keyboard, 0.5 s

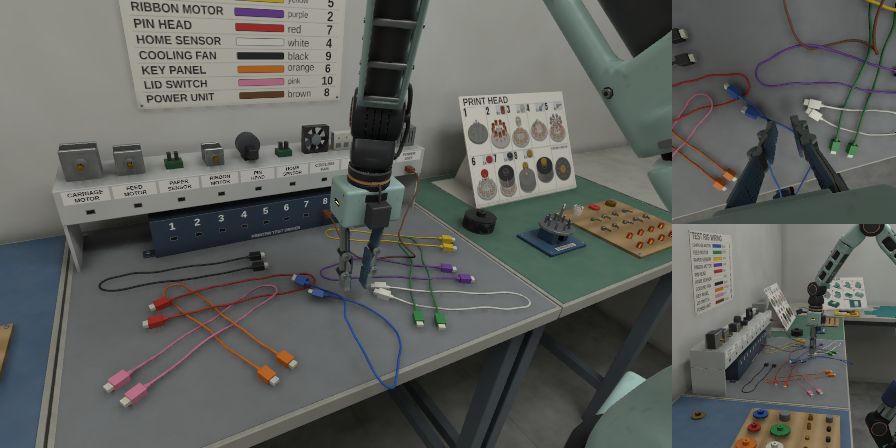R 58 407 549, -2 100 4, 93 0 38, 26. Base. Camera 1263, 3 49 87, 100 -6 0

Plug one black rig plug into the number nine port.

> a35 r31 w26 i2 q4 j1
